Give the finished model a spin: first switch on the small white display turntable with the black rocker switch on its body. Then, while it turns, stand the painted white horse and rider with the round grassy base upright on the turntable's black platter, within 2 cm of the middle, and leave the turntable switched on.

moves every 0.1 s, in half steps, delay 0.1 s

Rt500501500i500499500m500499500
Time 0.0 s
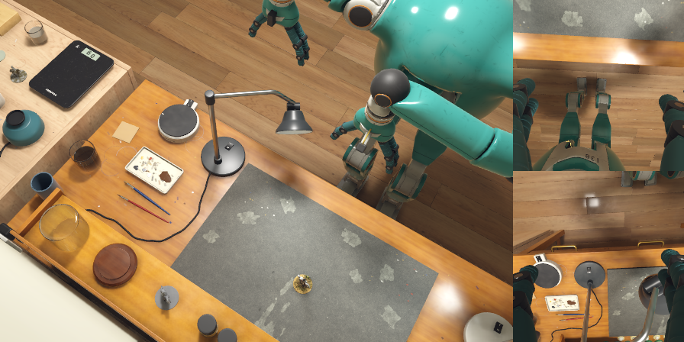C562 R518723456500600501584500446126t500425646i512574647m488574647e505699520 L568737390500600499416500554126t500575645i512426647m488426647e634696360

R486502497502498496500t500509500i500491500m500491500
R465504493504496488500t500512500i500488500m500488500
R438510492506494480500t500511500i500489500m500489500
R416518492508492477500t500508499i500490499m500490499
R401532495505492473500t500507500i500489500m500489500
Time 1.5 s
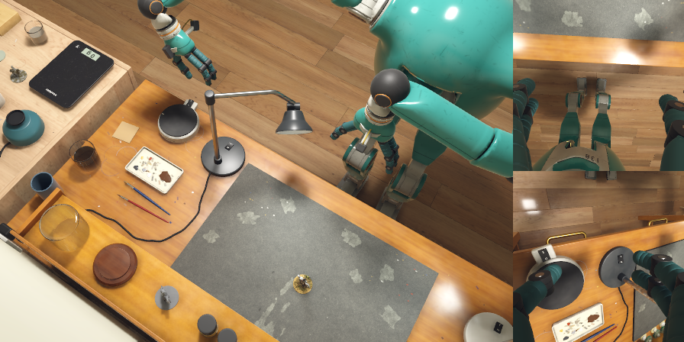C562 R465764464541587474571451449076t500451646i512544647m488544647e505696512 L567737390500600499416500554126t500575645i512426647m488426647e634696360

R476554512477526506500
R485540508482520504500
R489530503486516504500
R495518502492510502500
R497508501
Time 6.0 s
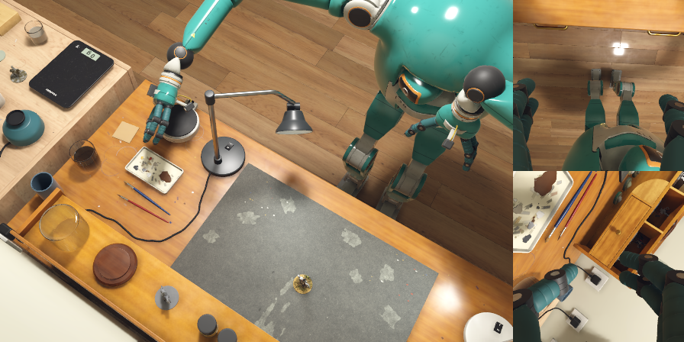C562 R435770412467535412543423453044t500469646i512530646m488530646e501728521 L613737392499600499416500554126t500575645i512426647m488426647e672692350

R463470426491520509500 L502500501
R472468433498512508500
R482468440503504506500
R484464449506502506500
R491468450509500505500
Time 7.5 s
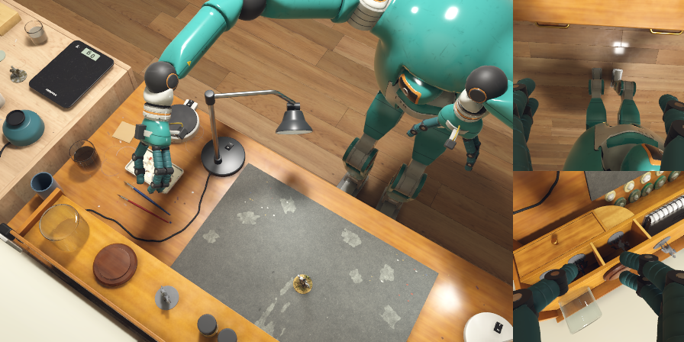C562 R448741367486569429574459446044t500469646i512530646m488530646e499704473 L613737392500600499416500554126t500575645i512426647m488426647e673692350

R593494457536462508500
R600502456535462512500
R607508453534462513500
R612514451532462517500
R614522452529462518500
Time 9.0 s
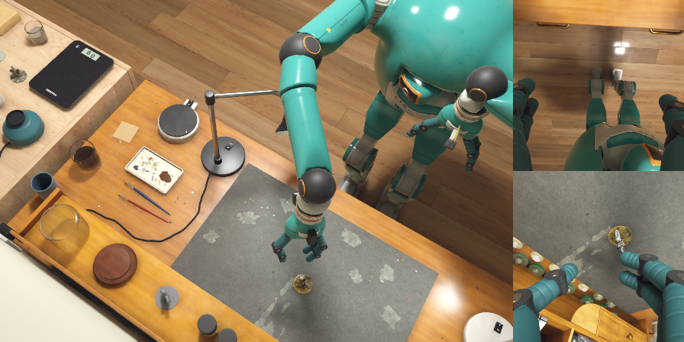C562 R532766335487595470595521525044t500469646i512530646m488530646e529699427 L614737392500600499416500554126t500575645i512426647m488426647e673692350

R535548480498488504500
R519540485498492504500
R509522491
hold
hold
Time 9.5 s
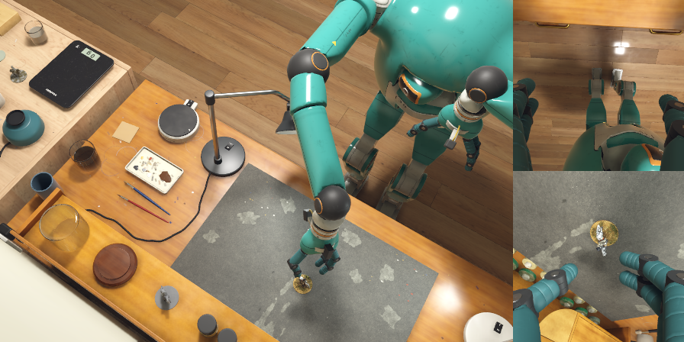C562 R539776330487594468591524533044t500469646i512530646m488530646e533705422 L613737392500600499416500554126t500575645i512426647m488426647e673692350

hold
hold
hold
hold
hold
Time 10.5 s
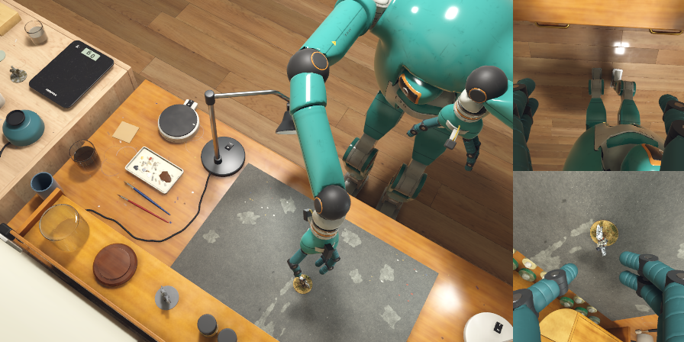C562 R539776330487594468591524533044t500469646i512530646m488530646e533705422 L613737392500600499416500554126t500575645i512426647m488426647e673692350

hold
hold
hold
hold
hold
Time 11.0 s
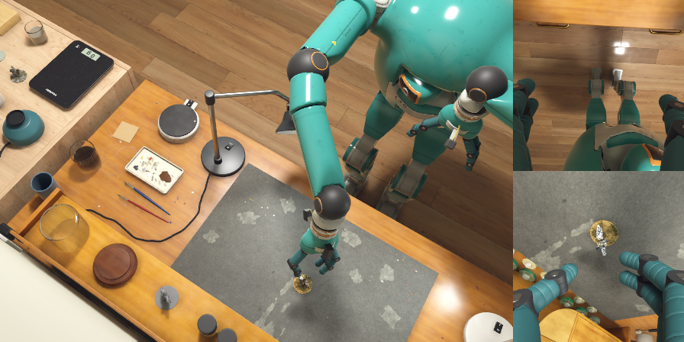C562 R539776330487594468591524533044t500469646i512530646m488530646e533705422 L613737392500600499416500554126t500575645i512426647m488426647e673692350

hold
hold
hold
hold
hold
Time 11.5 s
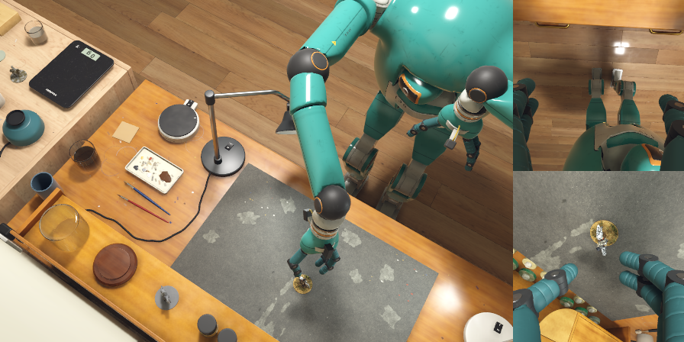C562 R539776330487594468591524533044t500469646i512530646m488530646e533705422 L613737392500600499416500554126t500575645i512426647m488426647e673692350

hold
hold
hold
hold
hold
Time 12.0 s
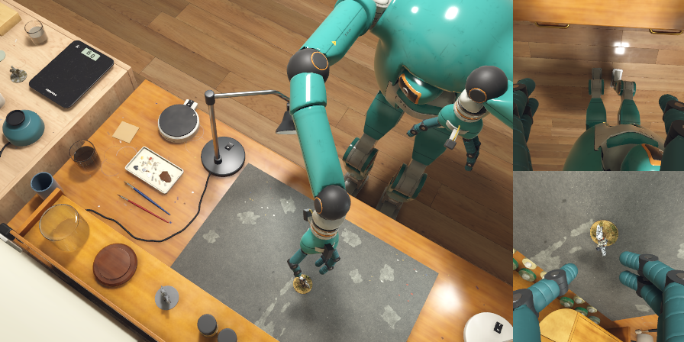C562 R539776330487594468591524533044t500469646i512530646m488530646e533705422 L613737392500600499416500554126t500575645i512426647m488426647e673692350

R496518498507504504500
R494538494513510509500t500502500i500497501m500497501
R495552493518514512500t500504499i500498500m500498500
R492554494518514514500t500504500i500497500m500498500
R493552496511510508500m500498500
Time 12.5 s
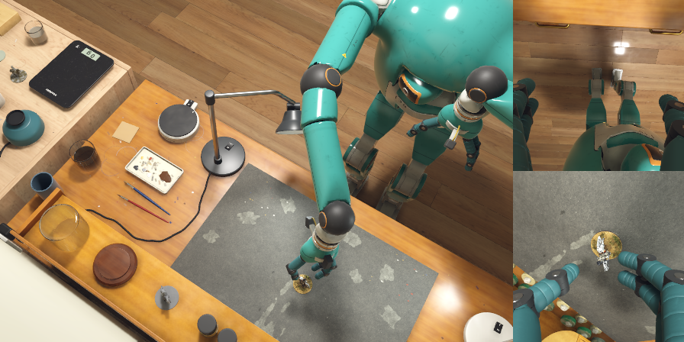C562 R537784329479595479592527528040t500471645i512528647m488528646e541711416 L613737392500600499416500554126t500575645i512426647m488426647e673692350

R493544496t500506499i500495499m500495499
R495536497t500504500i500495500m500496500
R496526498t500501500i500499500m500499500
R496514498t500504499i500497500m500497500
Rt500500501i500499500m500498500
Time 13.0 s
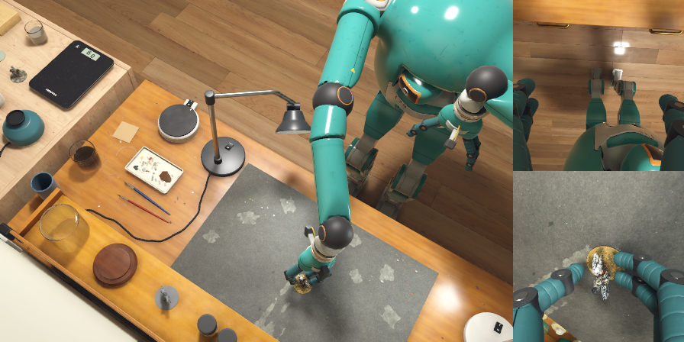C562 R536793329476595482592528526031t500476645i512524646m488525646e549722412 L613737392500600499416500554126t500575645i512426647m488426647e673692350

Rt500504499i500497500
Rt500507498i500494499m500495499
R500500500t500512496i500491498m500492498
Rt500511497i500491498m500491498
Rt500509497i500492498m500492498
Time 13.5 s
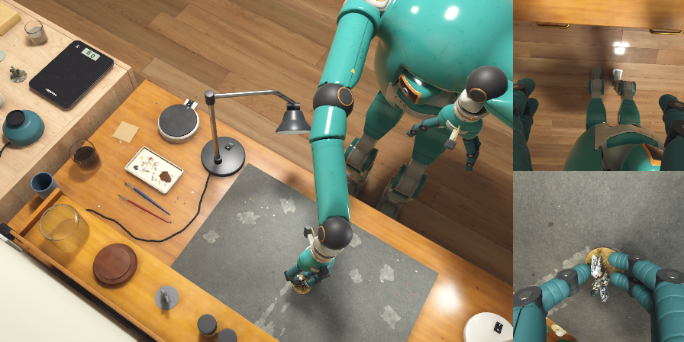C562 R536794329476595482592528526015t500485643i512517645m488518645e549722412 L613737392500600499416500554126t500575645i512426647m488426647e673692350

R500498500t500506499i500494499m500494499
R500490500t500505499i500495499m500494499
R500478500t500505499
R500466500t500506498i500495499m500493498
R500462500
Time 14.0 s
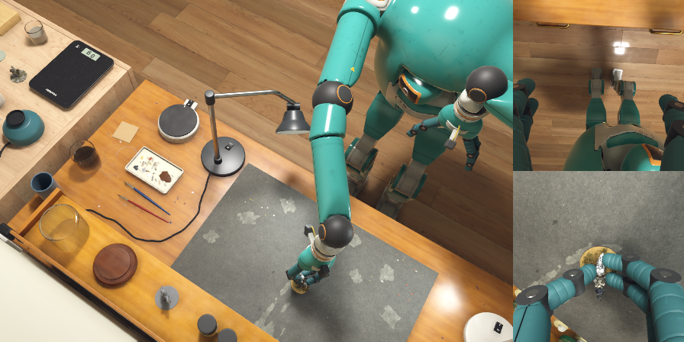C562 R536790329476595482592529526005t500490642i512512644m488514645e549721413 L613737392500600499416500554126t500575645i512426647m488426647e673692350

R501474498t500506498i500495499m500493498
hold
Rt500507498
Ri500494498
Rm500492497
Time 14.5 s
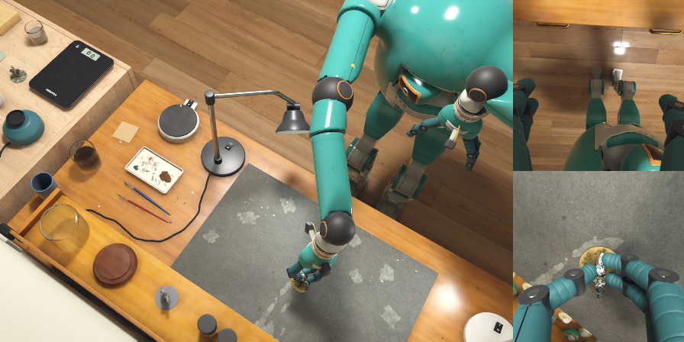C562 R536786328476595482592529526005t500491643i512511645m488514645e548718413 L613737392500600499416500554126t500575645i512426647m488426647e673692350

Rt500507497
Rt500508497
hold
hold
hold
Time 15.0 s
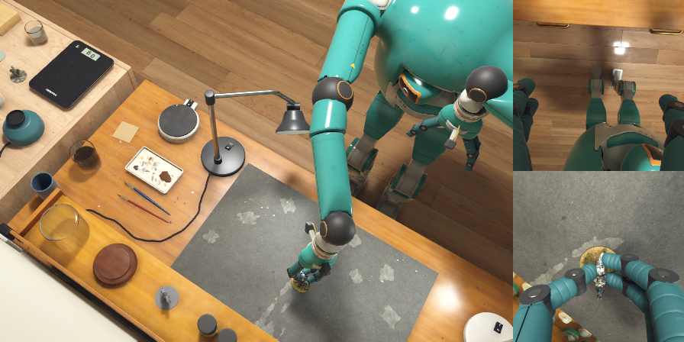C562 R536786328476595482592529526004t500491643i512511645m488514645e548718413 L613737392500600499416500554126t500575645i512426647m488426647e673692350

hold
R500498500
hold
hold
hold
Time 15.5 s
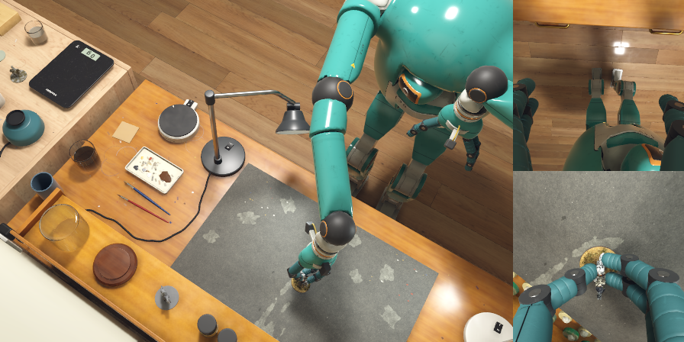C562 R536786328476595482592528526004t500491643i512511645m488514645e548718413 L613737392500600499416500554126t500575645i512426647m488426647e673692350

hold
hold
hold
hold
hold
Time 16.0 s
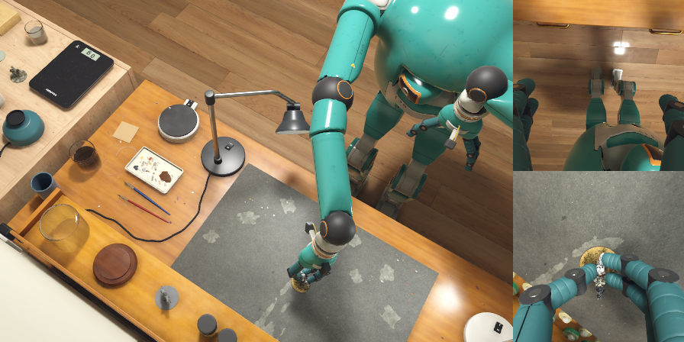C562 R536786328476595482592529526004t500491643i512511645m488514645e548718413 L613737392500600499416500554126t500575645i512426647m488426647e673692350

hold
hold
hold
hold
hold
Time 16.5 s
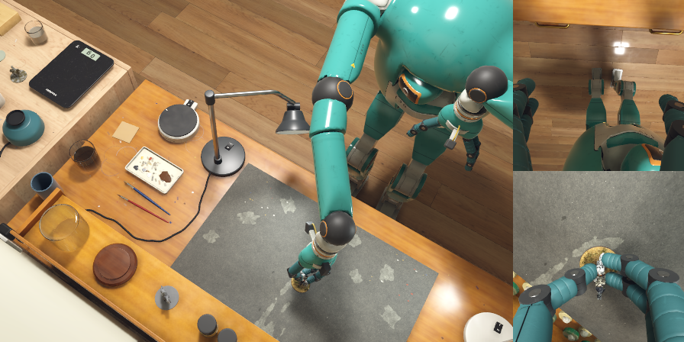C562 R536786328476595482592529526004t500491643i512511645m488514645e548718413 L613737392500600499416500554126t500575645i512426647m488426647e673692350

hold
hold
hold
hold
Rt500509496
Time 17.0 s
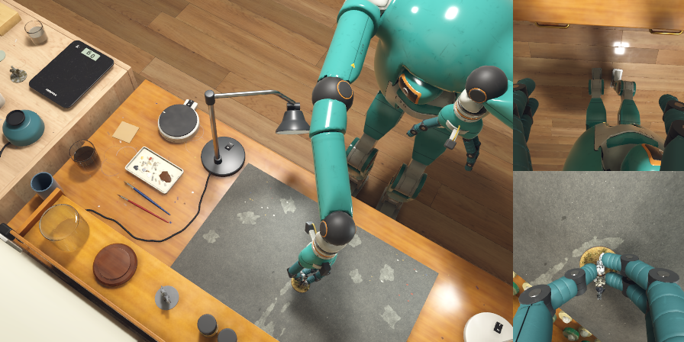C562 R536786328476595482592529526004t500491643i512511645m488514645e548718413 L613737392500600499416500554126t500575645i512426647m488426647e673692350

hold
hold
hold
hold
hold
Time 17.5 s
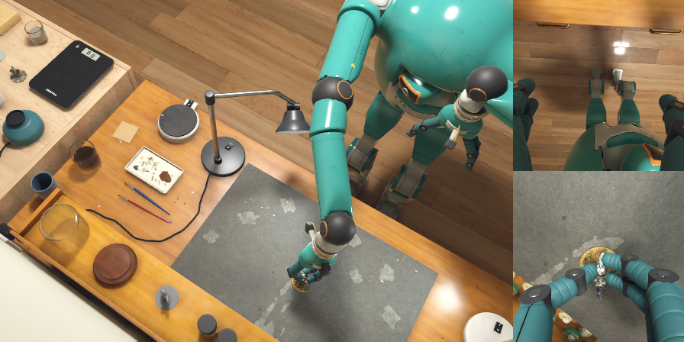C562 R536786328476595482592529526004t500491643i512511645m488514645e548718413 L613737392500600499416500554126t500575645i512426647m488426647e673692350

hold
hold
hold
hold
hold
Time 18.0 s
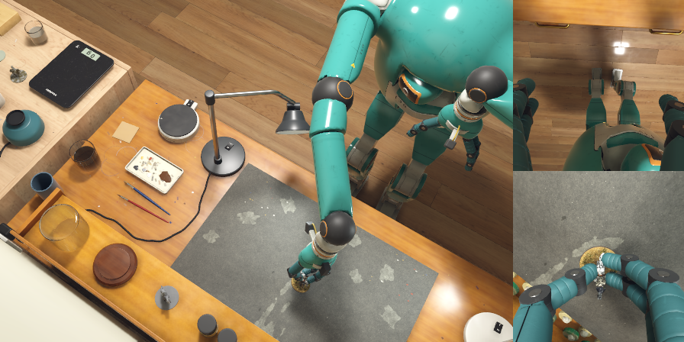C562 R536786328476595482592529526004t500491643i512511645m488514645e548718413 L613737392500600499416500554126t500575645i512426647m488426647e673692350

hold
hold
hold
hold
hold
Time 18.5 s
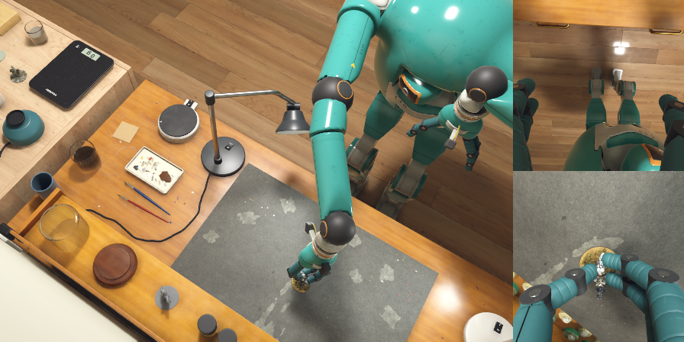C562 R536786328476595482592529526004t500491643i512511645m488514645e548718413 L613737392500600499416500554126t500575645i512426647m488426647e673692350

hold
hold
hold
hold
hold
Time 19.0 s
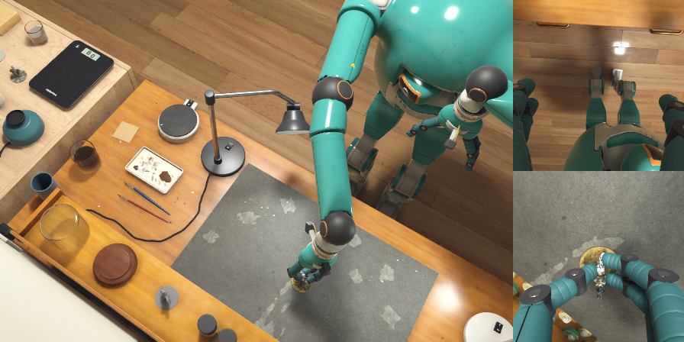C562 R536786328476595482592529526004t500491643i512511645m488514645e548718413 L613737392500600499416500554126t500575645i512426647m488426647e673692350

hold
hold
hold
hold
hold
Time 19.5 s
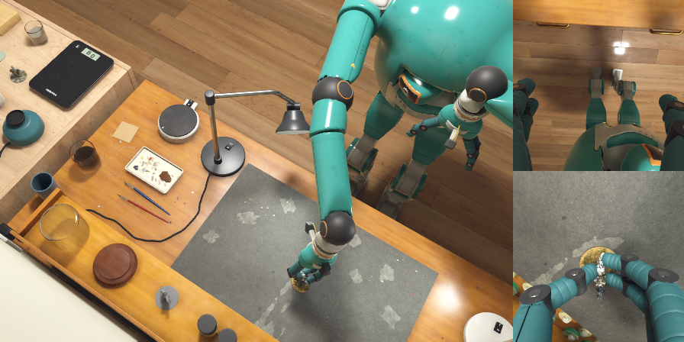C562 R536786328476595482592529526004t500491643i512511645m488514645e548718413 L613737392500600499416500554126t500575645i512426647m488426647e673692350

hold
hold
hold
hold
hold
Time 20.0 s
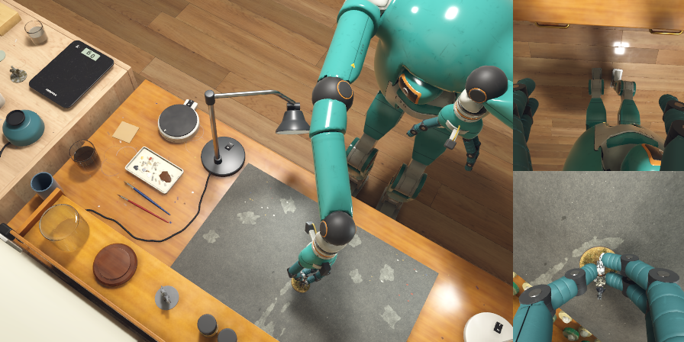C562 R536786328476595482592529526004t500491643i512511645m488514645e548718413 L613737392500600499416500554126t500575645i512426647m488426647e673692350

hold
hold
hold
hold
hold
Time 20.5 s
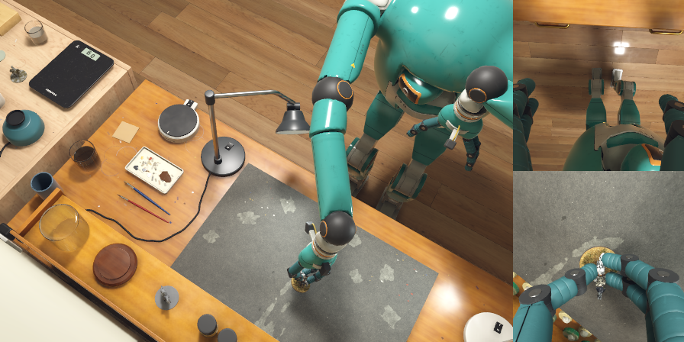C562 R536786328476595482592529526004t500491643i512511645m488514645e548718413 L613737392500600499416500554126t500575645i512426647m488426647e673692350

hold
hold
hold
hold
hold
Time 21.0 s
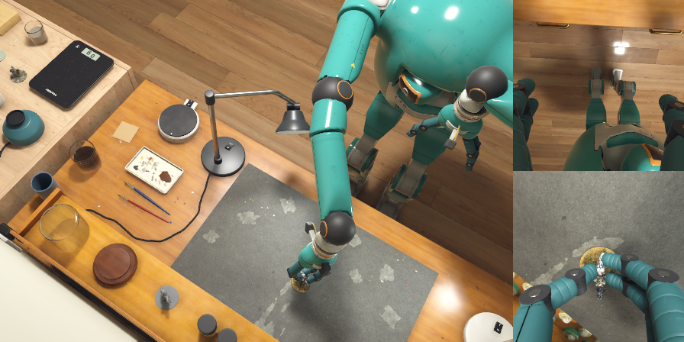C562 R536786328476595482592529526004t500491643i512511645m488514645e548718413 L613737392500600499416500554126t500575645i512426647m488426647e673692350

hold
Rt500510495i500494499m500492498
hold
hold
Rt500507497i500495498m500492498
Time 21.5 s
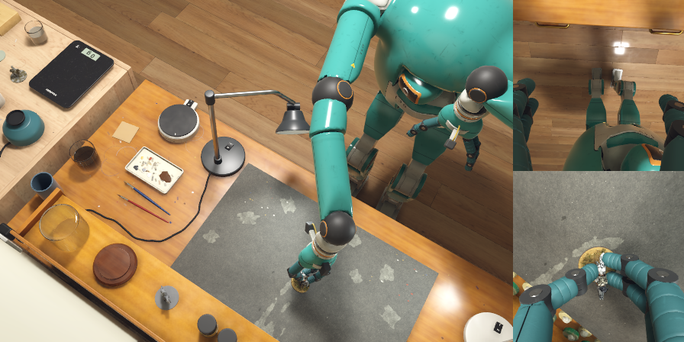C562 R536786328476595482592529526004t500492643i512512646m488514646e548718413 L613737392500600499416500554126t500575645i512426647m488426647e673692350

Rt500505498m500493498
R496484503
R491462504
R470442514500498500500
R450434526501496498500
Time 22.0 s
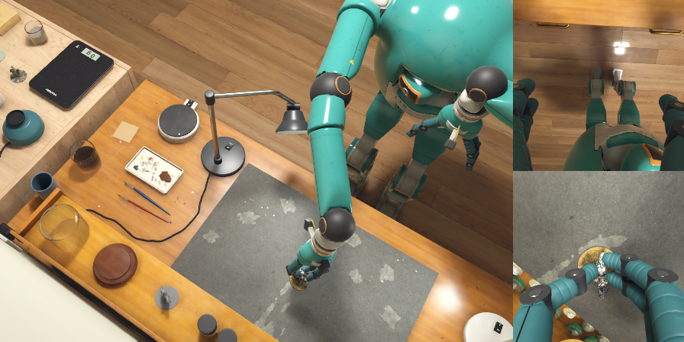C562 R534780329475595482592529527004t500492643i512512646m488514647e547715413 L613737392500600499416500554126t500575645i512426647m488426647e673692350

R426432537501496498500
R414438547502496496500
R406444554502496496500
R404450560502496496500e440460554
R404454562502496496500e445468557
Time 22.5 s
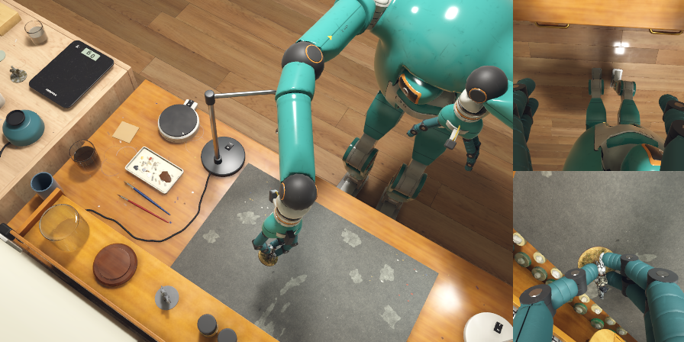C562 R512764341479596483592526530004t500492643i512512646m488514647e530703424 L613737392500600499416500554126t500575645i512426647m488426647e673692350

R403456564502496496500
R402462568503498495500
R403466571503498495500
R404470573505498496500
R406474574505498496500
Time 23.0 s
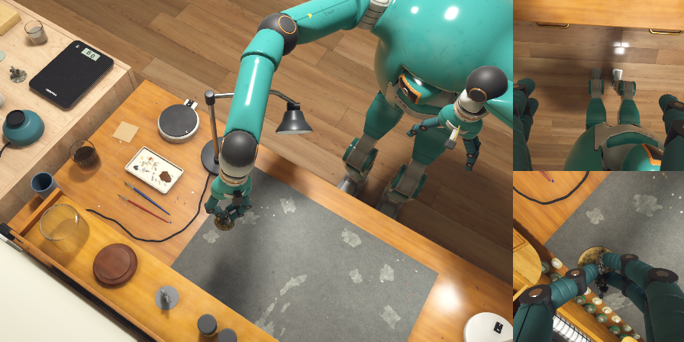C562 R486754359484597485592521533004t500492643i512512646m488514647e516697439 L613737392500600499416500554126t500575645i512426647m488426647e673692350

R407482577503498495500
R408486583503498495500
R411492586506498494500
R416500589506498494500
R422512595506498494500
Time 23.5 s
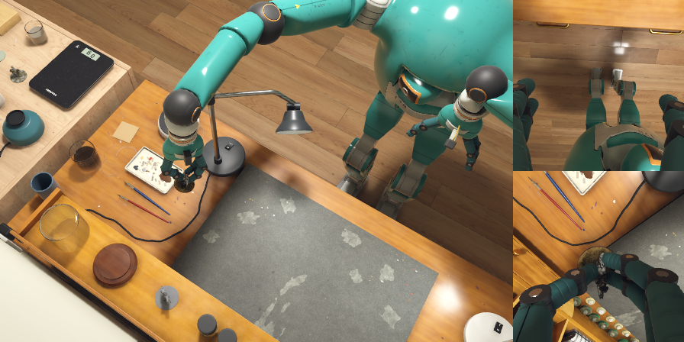C562 R461750381490599488592513536004t500492643i512512646m488514647e509699449 L613737392500600499416500554126t500575645i512426647m488426647e673692350

R429518598506498494500
R441526602505498496500
R452534606505498496500
R465540608505496496500
R478546609506496494500e478502588
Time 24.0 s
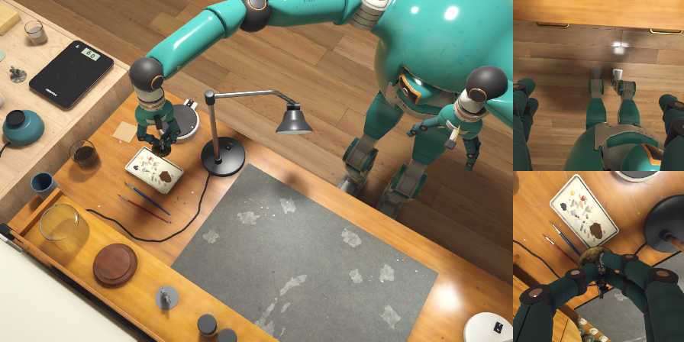C562 R445757408496600493592507538004t500492643i512512646m488514647e502703463 L613737392500600499416500554126t500575645i512426647m488426647e673692350

R492550609503496495500e479498598
R502552607503496495500m500492497
R511554603t500505498i500496499
R518554594504496497500
R522552578
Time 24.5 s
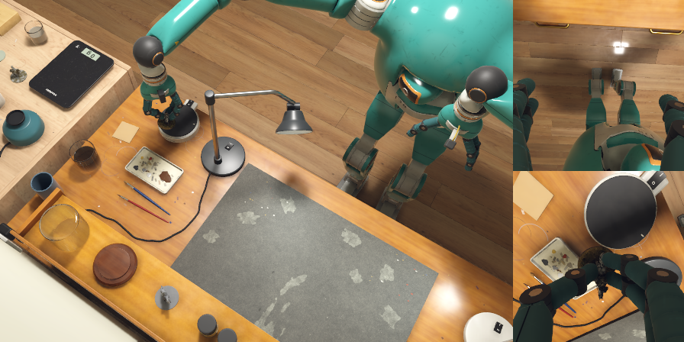C562 R444771437501600496591501542004t500491643i512512646m488514647e497703489 L613737392500600499416500554126t500575645i512426647m488426647e673692350

R520550560501498498500i500495498m500493497
R513546543501498498500t500506497i500494498m500492497
R507540524
R504526509
R503510504
